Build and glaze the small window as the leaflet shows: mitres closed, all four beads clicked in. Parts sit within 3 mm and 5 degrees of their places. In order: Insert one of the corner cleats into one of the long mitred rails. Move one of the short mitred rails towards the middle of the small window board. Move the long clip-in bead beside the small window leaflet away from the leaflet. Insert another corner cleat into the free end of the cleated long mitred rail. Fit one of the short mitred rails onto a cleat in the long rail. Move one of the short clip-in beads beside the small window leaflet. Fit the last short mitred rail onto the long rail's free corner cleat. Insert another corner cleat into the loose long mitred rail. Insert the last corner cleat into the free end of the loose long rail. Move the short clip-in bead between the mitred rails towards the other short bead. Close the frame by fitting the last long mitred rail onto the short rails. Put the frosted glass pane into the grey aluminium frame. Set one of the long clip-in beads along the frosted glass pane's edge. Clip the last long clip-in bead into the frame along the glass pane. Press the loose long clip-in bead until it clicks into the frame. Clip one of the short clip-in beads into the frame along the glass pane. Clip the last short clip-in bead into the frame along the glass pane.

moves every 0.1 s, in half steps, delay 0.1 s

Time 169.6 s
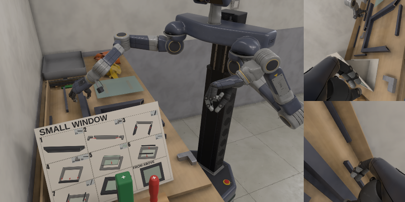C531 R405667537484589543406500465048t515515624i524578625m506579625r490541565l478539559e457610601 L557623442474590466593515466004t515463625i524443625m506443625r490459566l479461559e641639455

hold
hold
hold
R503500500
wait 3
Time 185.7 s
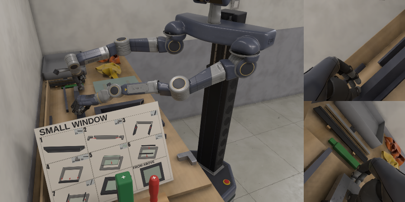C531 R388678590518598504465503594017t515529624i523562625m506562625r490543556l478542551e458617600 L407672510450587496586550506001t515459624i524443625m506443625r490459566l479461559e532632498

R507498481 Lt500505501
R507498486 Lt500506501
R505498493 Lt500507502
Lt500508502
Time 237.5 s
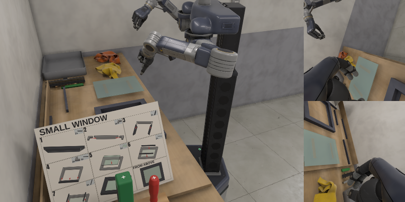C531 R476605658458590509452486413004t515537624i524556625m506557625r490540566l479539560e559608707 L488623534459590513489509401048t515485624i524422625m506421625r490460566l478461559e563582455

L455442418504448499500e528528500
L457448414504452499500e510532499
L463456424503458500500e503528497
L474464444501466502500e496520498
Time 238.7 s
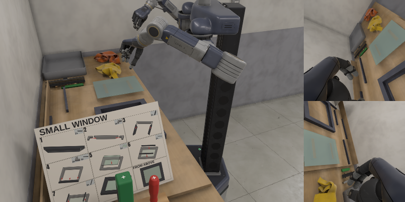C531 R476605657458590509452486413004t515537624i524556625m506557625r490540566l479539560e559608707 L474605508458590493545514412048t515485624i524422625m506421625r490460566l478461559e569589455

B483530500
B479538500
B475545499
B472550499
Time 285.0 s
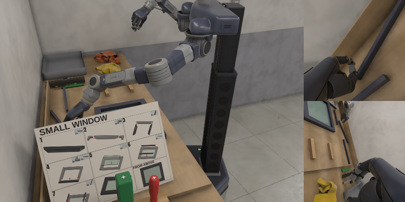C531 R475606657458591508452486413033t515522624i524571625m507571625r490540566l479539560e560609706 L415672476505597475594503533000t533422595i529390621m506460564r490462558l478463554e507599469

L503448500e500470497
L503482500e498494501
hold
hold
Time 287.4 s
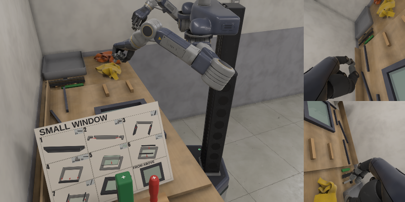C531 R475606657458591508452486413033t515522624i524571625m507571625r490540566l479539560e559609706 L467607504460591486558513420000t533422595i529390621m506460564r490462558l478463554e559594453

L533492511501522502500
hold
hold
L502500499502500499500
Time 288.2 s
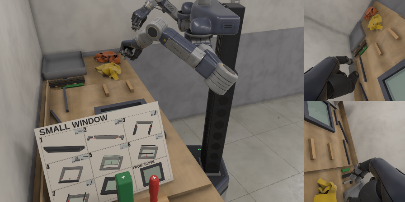C531 R474606657458590508453486413033t515522624i524571625m507571625r490540566l479539560e559609706 L473605506458590492546514413000t533422595i529390621m506460564r490462558l478463554e563599454

B500500542
B499500553
B499500561
B499500567
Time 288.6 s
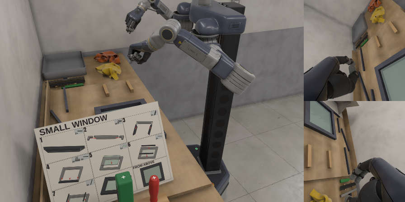C531 R465606642458591502466486407033t515522624i524571625m507571625r490540566l479539560e544609704 L485605492460590486558514420000t533422595i529390621m506460564r490462558l478463554e578599454

B500500570
B500500571
B499500567
B499500560
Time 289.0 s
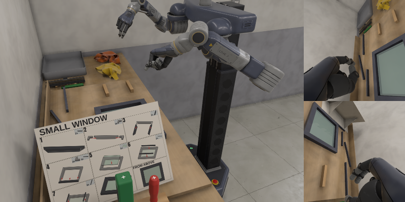C531 R454606617458591493486486402033t515522624i524571625m507571625r490540566l479539560e519609695 L506605475463590478574514434000t533422595i529390621m506460564r490462558l478463554e605599458

B500500551
B500500540
B500500527
B500500513
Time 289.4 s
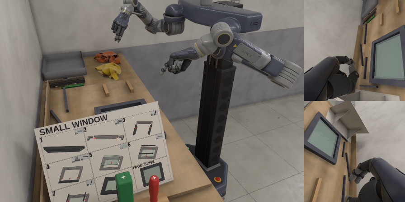C531 R451606600460591487500486401033t515522624i524571625m507571625r490540566l479539560e502609684 L522605467467590473583514446000t533422595i529390621m506460564r490462558l478463554e625599464

B500500508
B500500516
B500500532
B499501546
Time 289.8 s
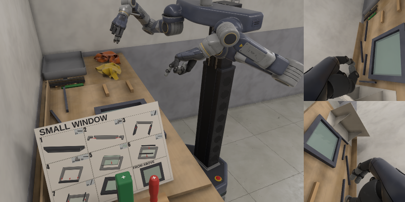C531 R450606594460591485505486401033t515522624i524571625m507571625r490540566l479539560e497609681 L527605465468590471585514450000t533422595i529390621m506460564r490462558l478463554e630599467

B499501556
B500500564
B500500569
B499501571
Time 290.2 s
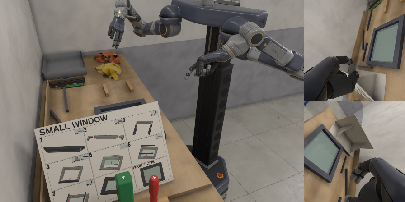C531 R450606571464590478523486404033t515522624i524571625m507571625r490540566l479539560e482609667 L550605458474590466593514466000t533422595i529390621m506460564r490462558l478463554e648599478

B499501570
B500500565
B500500557
B499500547
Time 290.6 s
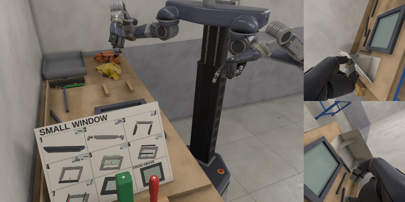C531 R455606545469591471542486411033t515522624i524571625m507571625r490540566l479539560e466609645 L576605455481590462598514486000t533422595i529390621m506460564r490462558l478463554e669599496

B499500535
B500500521
hold
hold
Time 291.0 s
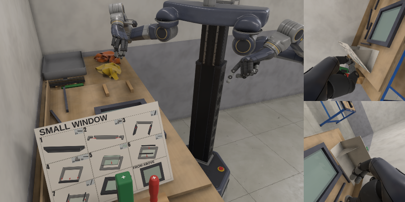C531 R459606535472591468551486415033t515522624i524571625m507571625r490540566l479539560e459609633 L588605456485590460599514495000t533422595i529390621m506460564r490462558l478463554e678599507

hold
hold
hold
R478512490502514499500t500505500i500495500m500495500
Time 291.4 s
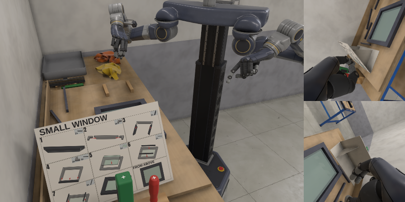C531 R459606535472591468550486415033t515522624i524571625m507571625r490540566l479539560e459609633 L587605456485590460599514495000t533422595i529390621m506460564r490462558l478463554e678599507

R450526474505528496500
R428536464506540495500t500505500i500495500m500495500
R414544457505548493500t501507498i500497499m500497499r500500499l500501499e481478477
R412550454505552493500t500501500i500499500m500499500l500501500
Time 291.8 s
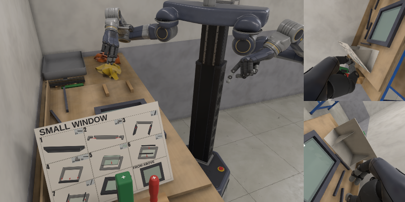C531 R444614527469593481524488404022t515528624i524565625m507566625r490540566l479539560e456606629 L587605456485590460599514495000t533422595i529390621m506460564r490462558l478463554e678599507

R413554455505552493500t500506498i500497499m500497499l500500499
R413558458505550493500t501511497i499494499m499494498r500500497l500500497
R414562460503548495500t500498501i500501501m500501501r500500501l500499500
R416566458502546493500i500503501m500503501l500500501e478504443
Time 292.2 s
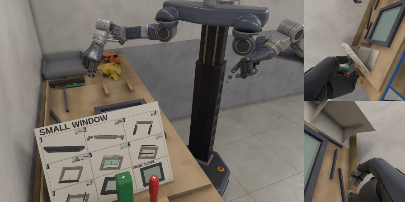C531 R427625519470595495490492401010t516536622i523561624m506561624r490540564l479539558e452605621 L587605456485590460599514495000t533422595i529390621m506460564r490462558l478463554e678599507

R418570459502546493500r500500502e480506439
R421572462500546494500e483512436
R424576462500544494500
R425578464499542493500
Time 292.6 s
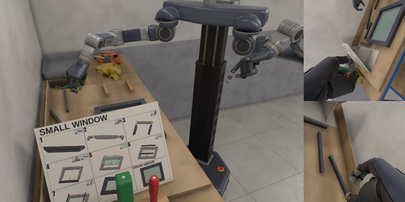C531 R409641510477597507456496410022t515528625i523565625m506566625r490540566l478539559e448606608 L587605456485590460599514495000t533422595i529390621m506460564r490462558l478463554e678599507

R426580465498542494500
R429580468499540496500
R433578470499538496500
R445562475499532496500e507508424
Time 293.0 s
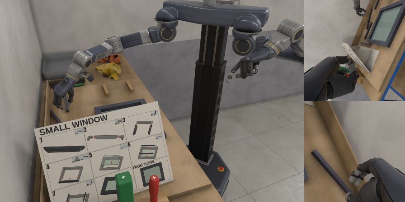C531 R393659502485598513431499428022t515528625i523566625m506566625r490540566l478539559e447612591 L587605456485590460599514495000t533422595i529390621m506460564r490462558l478463554e678599507

R462544482497524497500e507502440
R479522491
R494506500498504501500
hold
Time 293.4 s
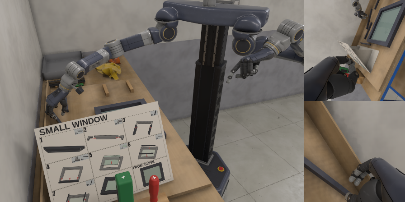C531 R386668498490599514421500438022t515528625i523566625m506566625r490540566l478539559e448613578 L587605456485590460599514495000t533422595i529390621m506460564r490462558l478463554e678599507

hold
hold
hold
R502500499
hold
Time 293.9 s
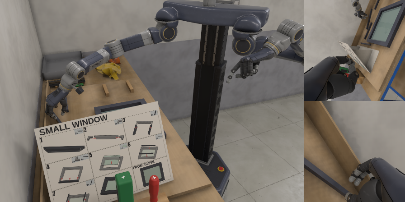C531 R386668498489598514421500439022t515528625i523566625m506566625r490540566l478539559e448613578 L587605456485590460599514495000t533422595i529390621m506460564r490462558l478463554e678599507

hold
hold
R501520502
R500544503
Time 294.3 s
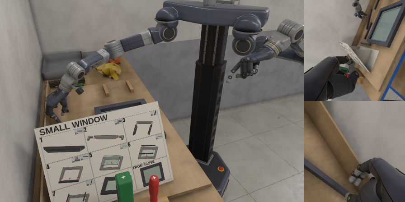C531 R386669498489598514421500439022t515528625i523566625m506566625r490540566l478539559e449614577 L588605456485590460599514495000t533422595i529390621m506460564r490462558l478463554e678599507

R501552502
R500544503
R500526500
R500508503
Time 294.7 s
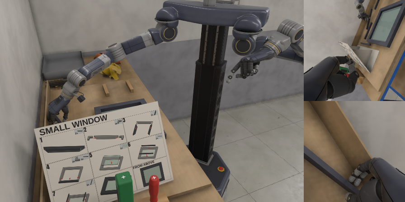C531 R386678498489598514421500439022t515528625i523566625m506565625r490540566l478539559e450618576 L588605456485590460599514495000t533422595i529390621m506460564r490462558l478463554e678599507

R500500503
hold
Rt500506500i500496500m500497501
Ri500495500m500496501
Rt500506500i500495500m500495500
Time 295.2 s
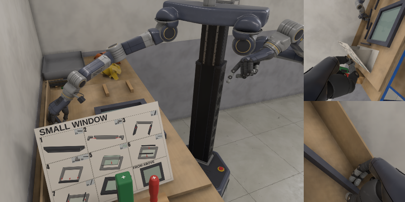C531 R386679498489598514421500439020t515529625i523565626m506564625r490540566l478539559e451618576 L588605456485590460599514495000t533422595i529390621m506460564r490462558l478463554e678599507

Rt500506500i500494500m500494500
Rt500505500i500495500m500494500
Rt500501500i500494500m500497500
Rt500506498i500497499m500497498
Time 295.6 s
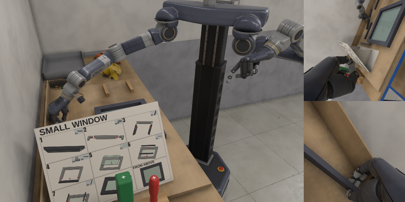C531 R386679498489598514421500439009t515535625i524559626m507559626r490540566l478539559e450618576 L587605456485590460599514495000t533422595i529390621m506460564r490462558l478463554e678599507

Rt501516494i499494497m499494496r500500498l501500498
Rt502525490i498491496m499490495r500500497
Rt503524490i498489496m499489495l501500497
Ri498488496r500500497
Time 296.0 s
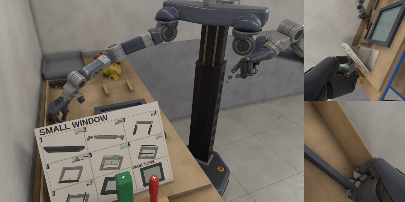C531 R386679498489598514421500439006t515536624i524558626m506558625r490540565l479539558e450618576 L587605456485590460599514495000t533422595i529390621m506460564r490462558l478463554e678599507

Rm499488494r500500497l501500497
Rt502522491i497488495r500500497
Rr500500497l500500498
R504494502r500500497l500500498
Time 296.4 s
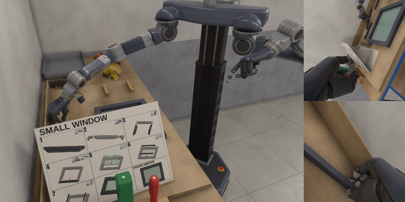C531 R386679498489598514421500439006t515537624i524558626m506558626r491540561l480539555e450618576 L587605456485590460599514495000t533422595i529390621m506460564r490462558l478463554e678599507

R511476504
R519456507e490482522
R529444510r499501498l500501499e488480526
R540440508e490480529
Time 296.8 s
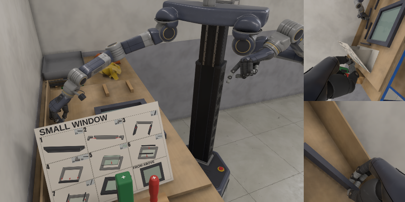C531 R388674499489598513421500439006t515537624i523558626m506558625r491539558l479539553e449616579 L587605456485590460599514495000t533422595i529390621m506460564r490462558l478463554e678599507

R567448502500502500500e492484525
R590460495502504499500r500501499l500501499
R604470491502506499500
R610478488502506499500
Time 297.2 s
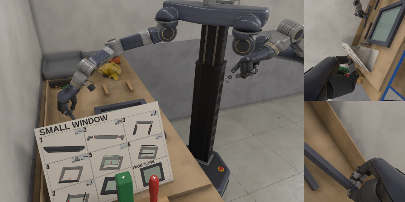C531 R405662499489598514420500440006t515537624i523558625m506558625r490541557l478541552e448614586 L587605456485590460599514495000t533422595i529390621m506460564r490462558l478463554e678599507

R613488489502506499500r500502499l500501499e502504490
R613498489500506500500e503506482
R613508489499506498500e505510472
R612516490500506497500
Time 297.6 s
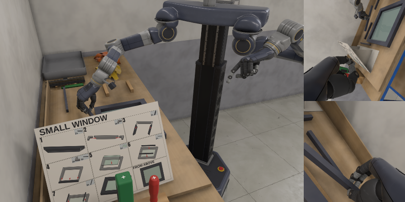C531 R426660497489598514417499444006t515537624i523558625m505558625r490542556l478542551e448615584 L588605456485590460599514495000t533422595i529390621m506460564r490462558l478463554e678599507

R609522490502506499500
R602530491502506499500
R571536495
R540538498e511516483
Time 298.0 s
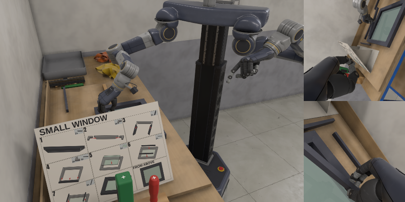C531 R450665495491599514415500448006t515537624i523558625m505558625r490543556l478542551e451620576 L588605456485590460599514495000t533422595i529390621m506460564r490462558l478463554e678599507

R516522500
R504506502
hold
hold
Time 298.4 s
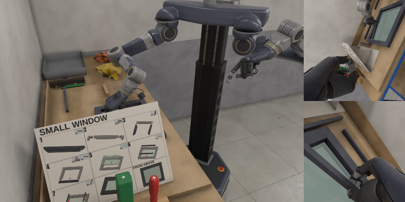C531 R455670495491598515415500448006t515537624i523558625m505558625r490543556l478542551e453622574 L587605456485590460599514495000t533422595i529390621m506460564r490462558l478463554e678599507

R497506503503500495500
R495512504507498489500
R497518503505498491500
R498522501
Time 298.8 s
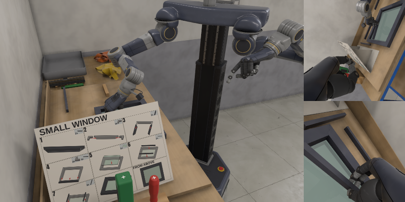C531 R455672495496598518415506447006t515537624i523558625m505558625r490543556l478542551e453623574 L588605456485590460599514495000t533422595i529390621m506460564r490462558l478463554e678599507

R500522503
R501520504
R500512503
hold
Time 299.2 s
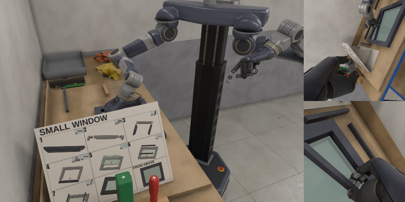C531 R455677495496598518415507447006t515537624i523558625m505558625r490543556l478542551e454625575 L588605456485590460599514495000t533422595i529390621m506460564r490462558l478463554e678599507

hold
hold
Rt501512497i499494498m500494498
Rt500501500i500501500m500500501
Rt500499500i500502500m500502500
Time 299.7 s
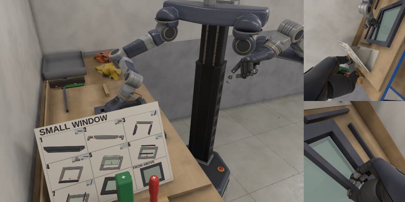C531 R455677495496598518415507447007t515536625i523558625m506557625r490543556l478542551e454625575 L588605456485590460599514495000t533422595i529390621m506460564r490462558l478463554e678599507

Rt500498499i500503500m500503500
Rt500497499i500504500m500504499
Rt500492499i500509500m500508500r500499502l500499501
Rt500484500i500514500m500515500r500497503l501498505
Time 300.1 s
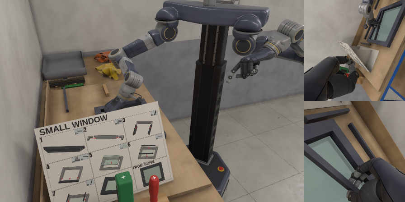C531 R455677495496598518415507447013t515532624i523560625m506561625r490543556l478542551e454625575 L588605456485590460599514495000t533422595i529390621m506460564r490462558l478463554e678599507

Rt500480500i500523500m500518500r500498506l500499504
Ri500525499m501515500r500499504l501498504
Ri500524498r500500503l500499504
Ri500517498m501506500r500500502l501499504
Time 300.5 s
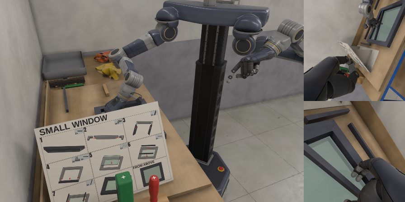C531 R455677495496598518415507447052t515513624i523584624m506577625r490540561l478539555e454625575 L588605456485590460599514495000t533422595i529390621m506460564r490462558l478463554e678599507

Ri501507499m500507500r500500502
Ri501498501m500507500r500500502
Ri501495501r500500502l500500501
Ri501494502m500508501r500500502
Ri501492502
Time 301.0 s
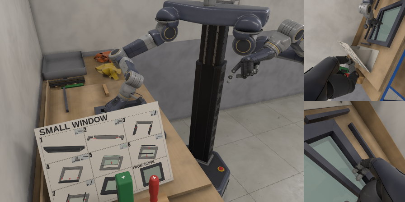C531 R455677495496598518415506447058t515511624i523590624m506578625r490540564l479539559e454625575 L588605456485590460599514495000t533422595i529390621m506460564r490462558l478463554e678599507

R498500501498504504500i501492501m500509501r500500501
R500498503493512516500i501492501m501510501
R501496504488516526500i500494500
R504494505486518530500i500499500m500508500e507506481
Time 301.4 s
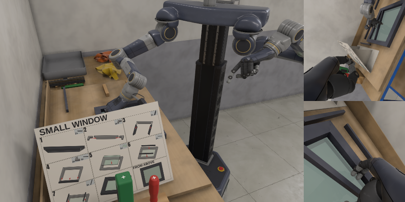C531 R455677495489598514412497452057t515511624i524582626m507585626r490540566l479539559e454626574 L588606456485590460599514495000t533422595i529390621m506460564r490462558l478463554e678599507

R505494503486520530500i499501500m500502500
R504492502486520530500m499496500
R493494498489516525500m500494500
R470498492495508512500m500494499
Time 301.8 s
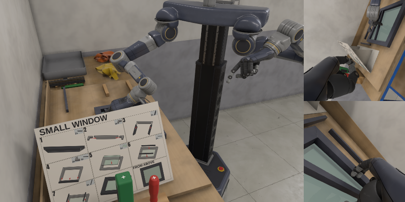C531 R455675494469595507410473467058t515511624i523582626m506587626r490540566l479539559e457628570 L588605456485590460599514495000t533422595i529390621m506460564r490462558l478463554e678599507

R454500489e493486498
R449500488m500499500
R454500489
R467500491t501500501
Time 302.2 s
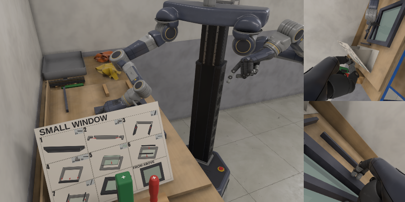C531 R444675491466594506410470469056t514511624i523582626m507583625r490540566l479539559e456626569 L588605456485590460599514495000t533422595i529390621m506460564r490462558l478463554e678599507

R478500495499500498500
R485500497500500494500
R489502499506500485500
R493504501509500474500t501501500
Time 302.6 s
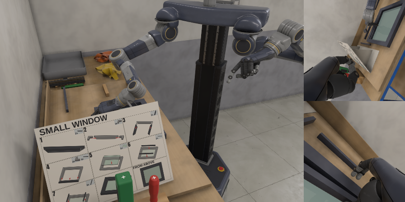C531 R441675490470595508409474469056t515511625i523582626m507583625r490540566l479539559e455625569 L588605456485590460599514495000t533422595i529390621m506460564r490462558l478463554e678599507

R496504501510500468500
R498504501510500468500e496488495
R498502501506500476500
hold
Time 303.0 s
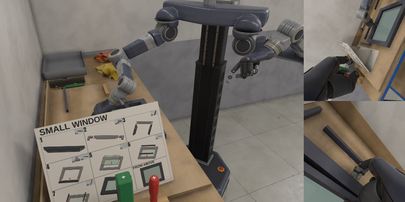C531 R441677490492598516405497468056t515512625i523582626m507583625r490540566l479539559e455623569 L587605456485590460599514495000t533422595i529390621m506460564r490462558l478463554e678599507

R500498503500500497500
hold
hold
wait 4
R501500504t500507500i500492500m500491500
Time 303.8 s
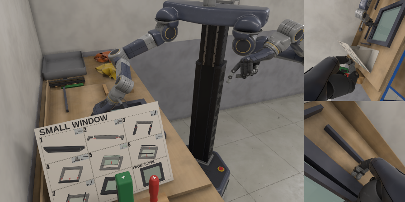C531 R441677490495599516405500468055t515512625i523582626m507583625r490540566l479539559e455623568 L588605456485590460599514495000t533422595i529390621m506460564r490462558l478463554e678599507

R500502503t500501500i500500499m500499500
R500502503t500508499i500496499m500497499r500500499l500500499
R503502503t500513498i499493499m500496498r500500497l501500497
R503502503t501519496i499490499m499492498
